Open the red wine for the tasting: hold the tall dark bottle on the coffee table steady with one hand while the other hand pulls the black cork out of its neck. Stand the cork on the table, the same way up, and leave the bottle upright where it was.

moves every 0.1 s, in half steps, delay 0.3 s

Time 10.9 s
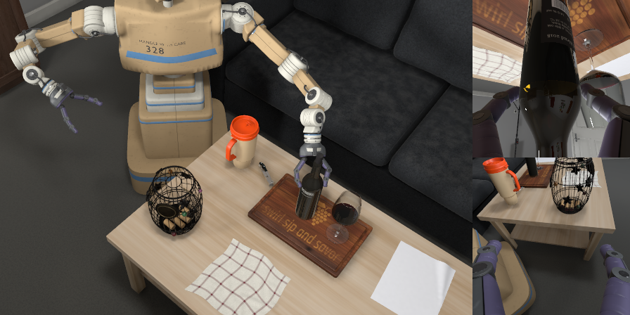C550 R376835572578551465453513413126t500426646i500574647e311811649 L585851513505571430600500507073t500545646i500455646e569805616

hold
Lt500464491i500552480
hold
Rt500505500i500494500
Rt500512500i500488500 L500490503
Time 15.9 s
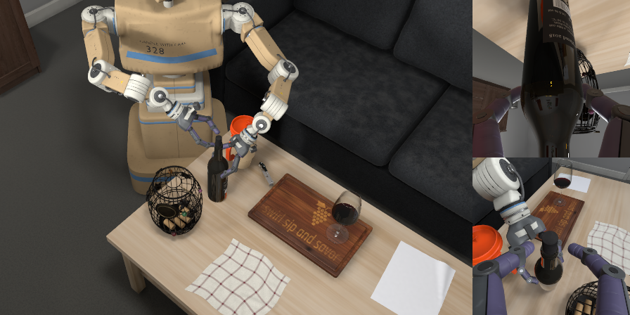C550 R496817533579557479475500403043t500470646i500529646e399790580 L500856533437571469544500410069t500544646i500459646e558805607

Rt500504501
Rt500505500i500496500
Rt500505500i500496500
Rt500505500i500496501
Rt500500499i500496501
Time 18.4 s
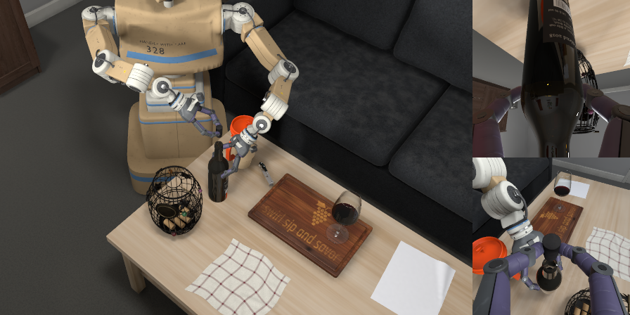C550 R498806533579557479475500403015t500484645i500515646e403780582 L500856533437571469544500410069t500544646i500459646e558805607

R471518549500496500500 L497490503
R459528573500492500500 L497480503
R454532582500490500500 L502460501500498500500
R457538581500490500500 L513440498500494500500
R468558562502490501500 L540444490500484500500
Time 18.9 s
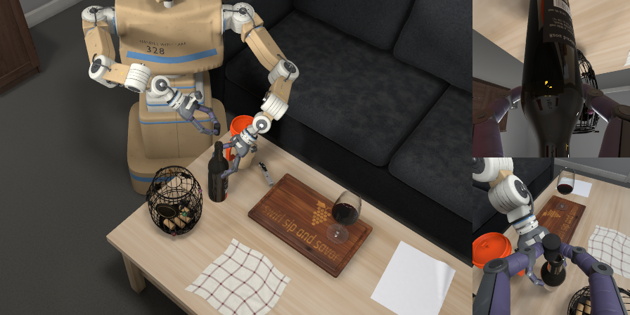C550 R495808539579558481477500403015t500484645i500515646e398787580 L500856533437571469544500410069t500544646i500459646e558805607

R479578540502492501500 L567460483499474502500
R489592522502494501500 L585470478497468500500
R492598512501494498500 L589474476500466500500
R494602510501494498500 L593472474500464500500
R494600510500496500500e482552527 L589472476498464499500
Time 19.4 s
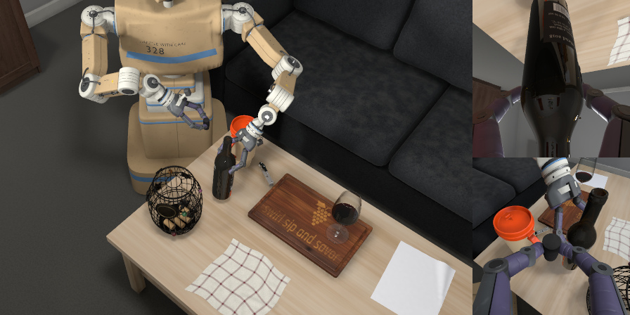C550 R486820555581558486483499401015t500484645i500515646e386808582 L506847531440571464551500414069t500544646i500459646e563801609

R494598510500496500500 L589474476498464499500
R492600509500496500500 L592474476500462500500
R495600509498496499500 L590476477500462500500
R495600509498496499500 L589478479498464499500
R495600509 L587486482498464499500
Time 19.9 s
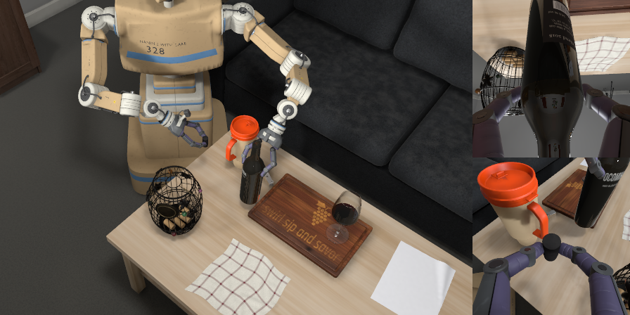C550 R485851558581558491488500401015t500484645i500515646e381824589 L534842523456571445579500438069t500544646i500459646e569798614

R495596509500498500500 L580494490498464499500
R495590506 L579500494498464499500
R496580505 L580502495498462499500
R497554503 L579502494500462500500
R497530500 L576504494500464500500
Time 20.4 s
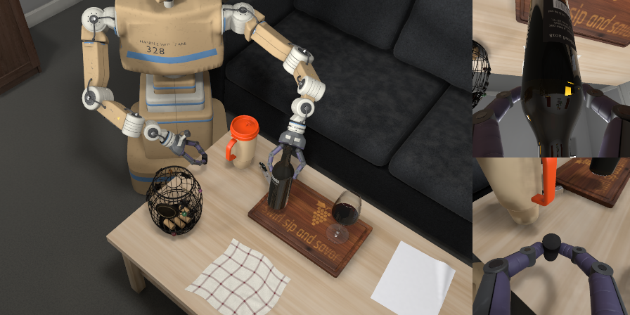C550 R484879560581558494492500400015t500484645i500515646e382834597 L559840516478571433595500469069t500544646i500459646e572796617

R499514502 L562514495498472499500
R500504503 L544528498500478497500
L523532501
R497498503 L503524503498496499500
L496512505
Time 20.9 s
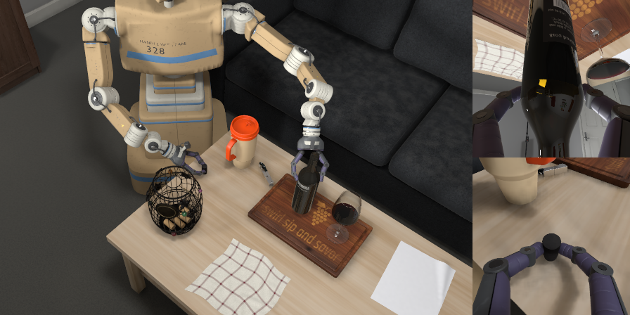C550 R484893560581558494492500400015t500484645i500515646e386836600 L581844514500571430600501501069t500544646i500459646e572797617

L495500503
hold
hold
Rt500524488i500467481 L497502503t500473495i500541488
Rt500508497i500487495 Lt500491499i500515498
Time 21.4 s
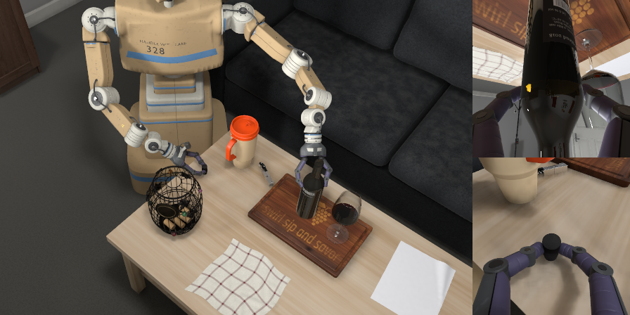C550 R484894560581558494492500400015t500484645i500515646e386836600 L585851513505571430600500507069t500544646i500459646e571800617

Rt500499500i500501500 Lt500501500i500499500
Rt500497500i500503500 Lt500503500i500497500
Rt500495500i500504500 Lt500504500i500496500
Rt500492500i500508500 Lt500507500i500492500
L496496505
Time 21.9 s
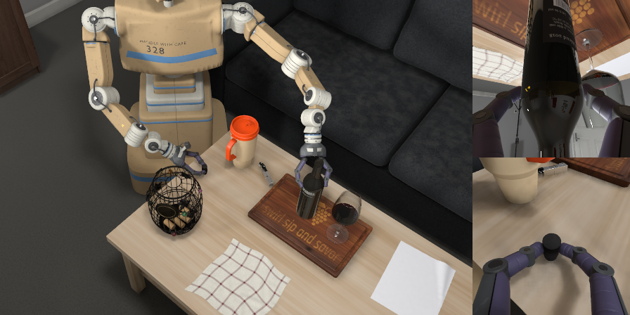C550 R484894560581558494492500400018t500483645i500517646e387836600 L585851513505571430600500506071t500545645i500457646e571800616

Lt500502500i500496500
Rt500499501
hold
R496494502t500494500i500506500 L496494505t500503500i500495500
R490488502t500494500 L497484513t500508500i500492500
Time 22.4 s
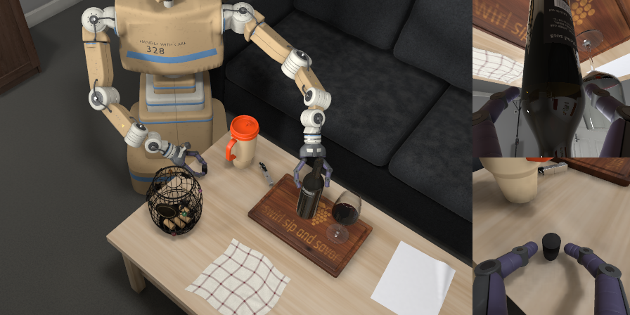C550 R484894560581558494492500400035t500474645i500525646e387836600 L585852513505571430600500506087t500553646i500449646e571800617

R485478503e478496495 L496472526
R475464505e464496493 L496454544
R465452504i500501500 L495440559i500498500
R462442504 L494432566
R468438504 L495436561
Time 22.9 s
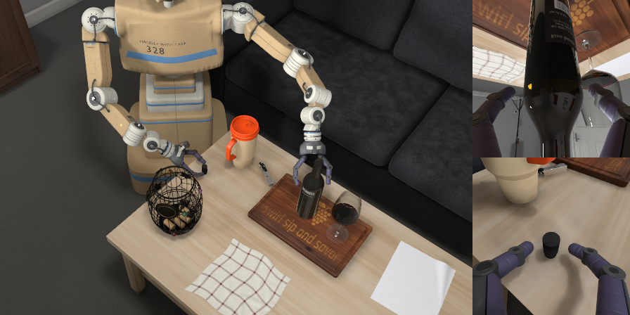C550 R482892560581558494492500400046t500468646i500531646e384836599 L585849516505571430600500506099t500559646i500443646e573800620

R473426503 L495450549
R479420503 L497468531
R486434501 L498480517
R492456501
R496478502
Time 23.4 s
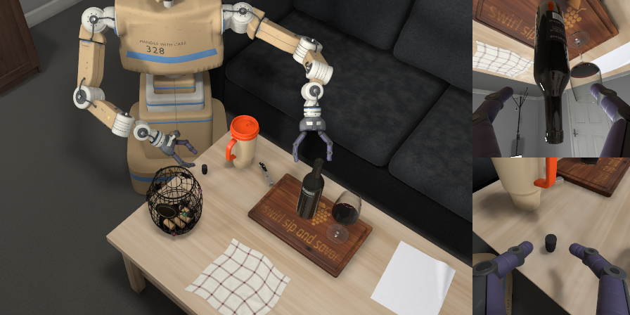C550 R474879561581558493492500400047t500468646i500532646e372835598 L584835530505571429600499507102t500560646i500441646e583796632

R499488502
hold
hold
hold
hold
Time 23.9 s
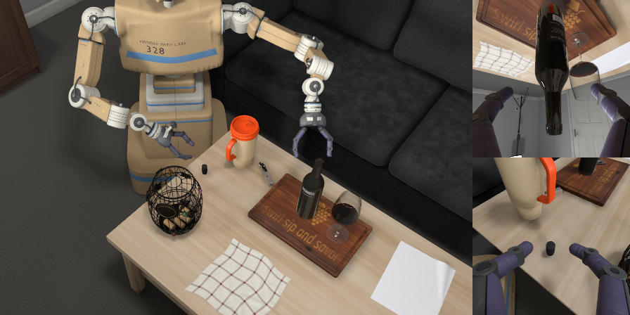C550 R472866561581558493492500400047t500468646i500532646e369832596 L584832532505571430600500506102t500560646i500441646e583795634

L496494502
R500498500
L496496502
hold
R499496502
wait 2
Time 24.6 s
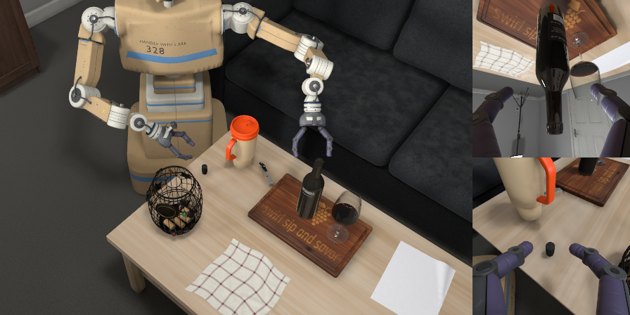C550 R472867561581558494492500400047t500468646i500532646e370832596 L583832532505571430600500506102t500560646i500441646e583795633

hold
hold
hold
hold
hold
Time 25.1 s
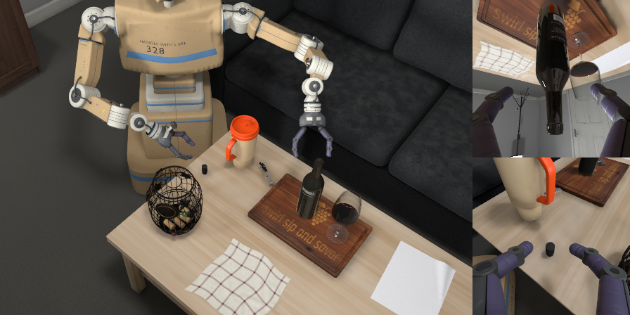C550 R472866561581558494492500400047t500468646i500532646e370832596 L583832532504571430600500506102t500560646i500441646e583795633

hold
hold
hold
hold
hold
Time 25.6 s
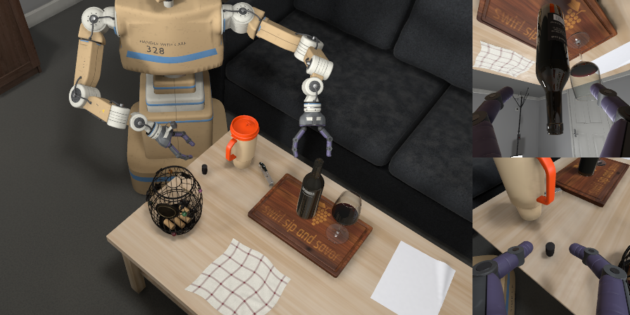C550 R472866561581558494492500400047t500468646i500532646e370832596 L583832532504571430600500506102t500560646i500441646e583795633

done
